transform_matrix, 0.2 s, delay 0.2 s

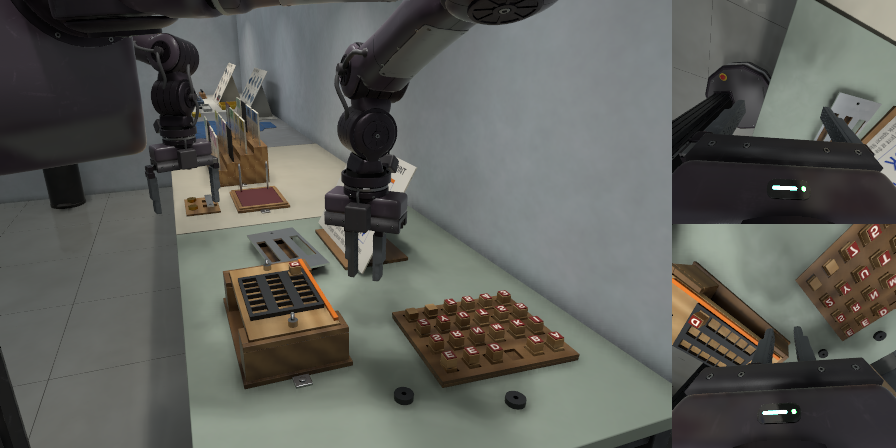R 391 -194 874, 0 0 -100, 43 -90 0, 28. L 330 256 891, 0 0 -100, 99 -13 0, 110. Base. Camera -87 -661 1203, 63 69 -36, 74 -67 -1
right matrix: 0.901 0.434 -0.001 0.391 0.434 -0.901 0.002 -0.194 0.000 -0.002 -1.000 0.874; gripper: 0.028
left matrix: 0.130 0.992 0.000 0.330 0.992 -0.130 0.000 0.256 0.000 0.000 -1.000 0.891; gripper: 0.110
base: 0.000 0.000 0.000

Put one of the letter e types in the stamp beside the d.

right matrix: 0.997 -0.077 0.005 0.414 -0.077 -0.997 -0.001 -0.277 0.005 0.001 -1.000 0.861
